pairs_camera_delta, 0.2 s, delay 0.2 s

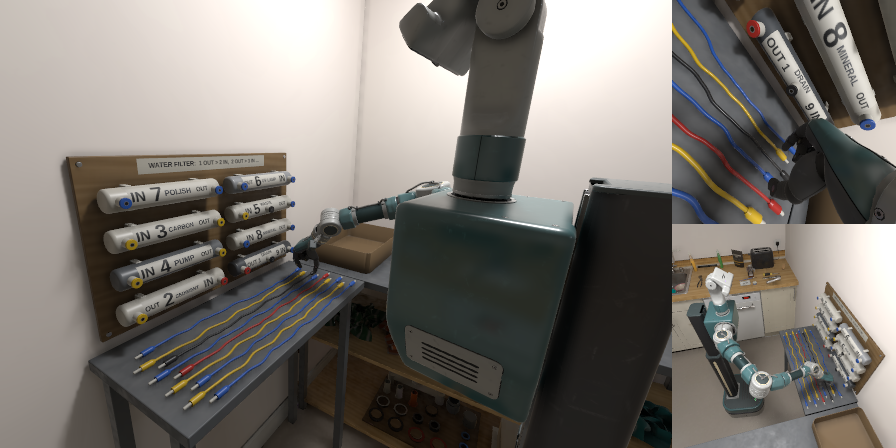R -103 154 1091, 8 86 51, -91 -14 38, 29, tips 15 16 124, 15 77 125, 6 44 74, -10 40 66, -21 39 60. Base. Camera 505, 5 -96 -27

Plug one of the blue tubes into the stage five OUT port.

position x=-3 y=-22 z=+33 rotation rx=+16.7 ry=-5.7 rz=+2.6 grip=-17 thumb thumb_x=+0 thumb_y=+11 thumb_z=+0 index index_x=+0 index_y=-11 index_z=+0 middle middle_x=+0 middle_y=+0 middle_z=+0 ring ring_x=+0 ring_y=+0 ring_z=+0 little little_x=+0 little_y=+0 little_z=+0 | base forward=+0 left=+0 turn_left=+0.0
